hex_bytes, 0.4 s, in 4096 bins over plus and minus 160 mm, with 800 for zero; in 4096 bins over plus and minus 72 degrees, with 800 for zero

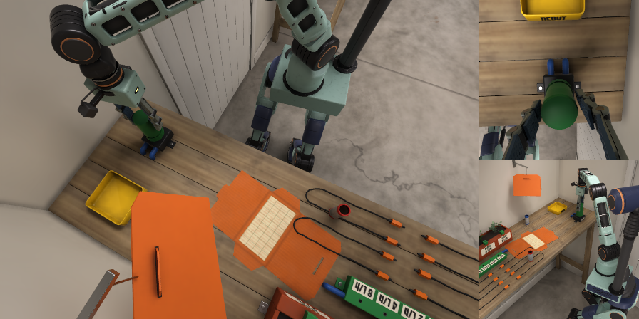R -283 551 322, -1 100 0, -97 -1 24, 62. Base. Camera 668, -3 94 34, 100 3 0

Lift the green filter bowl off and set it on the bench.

7FF7FE8007FF7FEA198DA800800800
